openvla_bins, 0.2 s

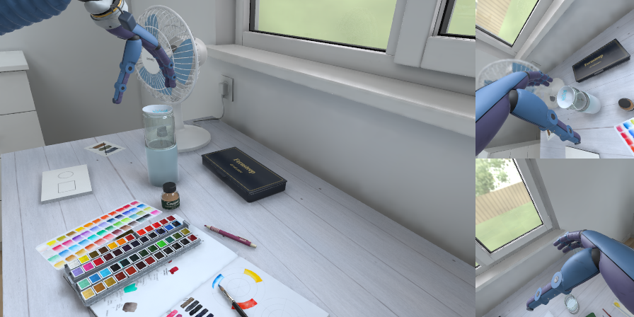R 87 -101 102, 28 4 96, 95 16 -28, 116, tips 15 -27 139, 23 111 142, 6 111 142, -11 111 137. L -206 -142 693, -14 86 49, -55 35 -76, 116, tips 16 18 142, 24 -129 135, 5 -133 141, -15 -148 125. Camera 421, 2 -90 -44

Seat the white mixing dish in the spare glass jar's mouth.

128 128 128 128 128 128 255 128 128 128 128 128 128 128 128 128 128 128 128 117 119 105 140 138 111 255 128 128 128 128 128 128 128 128 128 128 128 128
